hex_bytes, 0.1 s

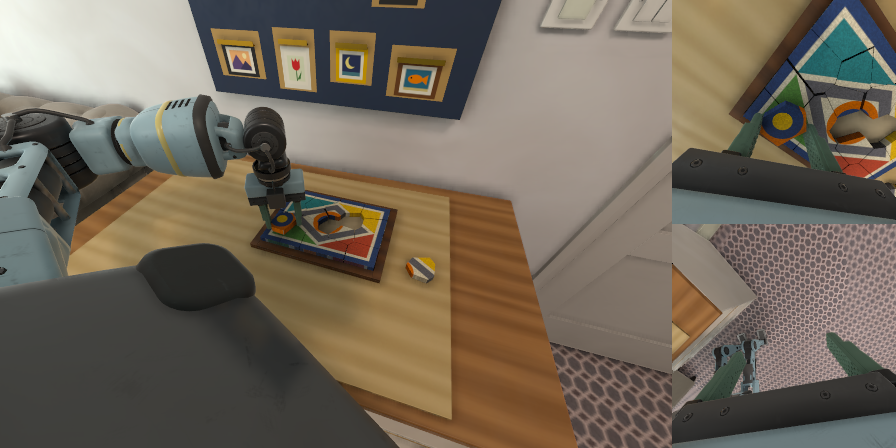R 489 144 -210, 0 100 0, 73 0 -68, 110. L -119 412 413, 1 100 0, 99 -1 15, 56. Base. Head 43 46. Camera 477, 0 71 70, 100 0 0

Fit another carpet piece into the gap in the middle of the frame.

80080080080080080000081F93E81680280989983D800800800800800
